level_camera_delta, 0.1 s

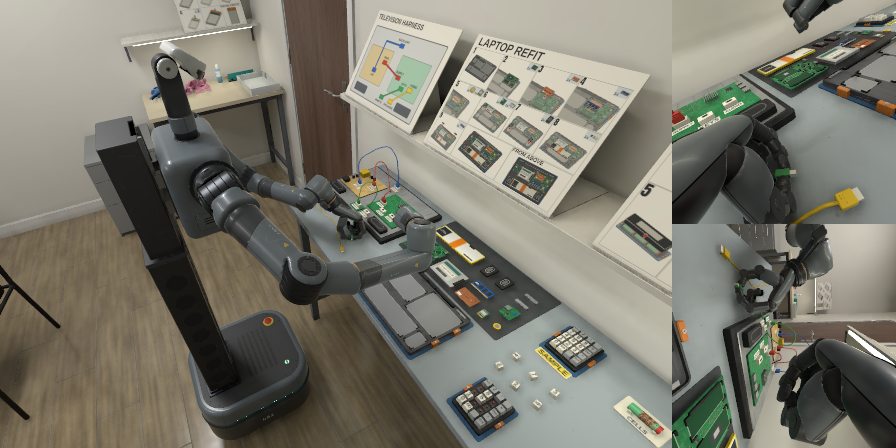R 202 761 942, 49 64 59, -65 -19 74, 0, tips 13 47 105, 24 46 107, 6 44 75, -13 40 67. L 8 878 1019, 1 93 -37, -98 -6 -19, 0, tips 17 -34 107, 25 -54 109, 6 -44 71, -13 -41 63. Base. Camera 877, -4 62 78, 100 6 0

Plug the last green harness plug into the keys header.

R500500500t504495502i500504502m500500500r500500500 L500498500t501496499i500504498m500500498r500500497 B500500500
